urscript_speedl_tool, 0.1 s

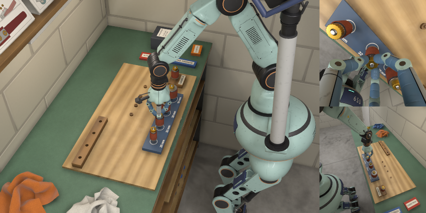R -3 1159 1171, 1 100 0, -1 0 100, 17, tips 0 -17 145, 14 2 145, -12 13 146. Base. Camera 1268, 0 69 72, 100 0 0

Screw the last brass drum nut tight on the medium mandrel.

speedl(in_tool([0.000, 0.000, 0.000, 0.00, 0.00, 0.00]), a=5)
rq_move(251)
set_thumb([-0.010, -0.071, 0.042])
set_index([0.121, -0.040, 0.061])
set_middle([-0.056, 0.127, 0.091])
set_base([0.000, 0.000, 0.00])
